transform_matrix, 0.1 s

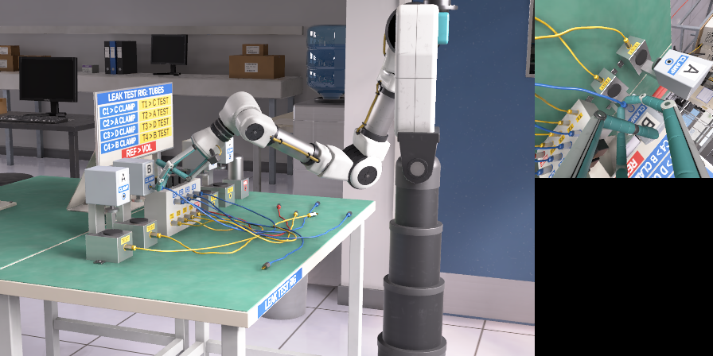R 646 -78 161, 73 7 -68, 68 6 73, 38, tips 0 53 154, 13 1 199, -10 -1 198. Base. Camera -22 1854 562, 19 -96 -18, -98 -20 0
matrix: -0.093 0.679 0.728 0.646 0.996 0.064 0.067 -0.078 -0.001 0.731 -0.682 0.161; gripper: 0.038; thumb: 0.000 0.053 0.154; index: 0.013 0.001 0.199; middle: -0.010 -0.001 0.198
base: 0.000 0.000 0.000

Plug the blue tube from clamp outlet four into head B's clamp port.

matrix: -0.091 0.678 0.729 0.648 0.996 0.063 0.066 -0.079 -0.001 0.732 -0.681 0.161; gripper: 0.022; index: -0.005 0.001 0.195; middle: 0.009 0.002 0.194
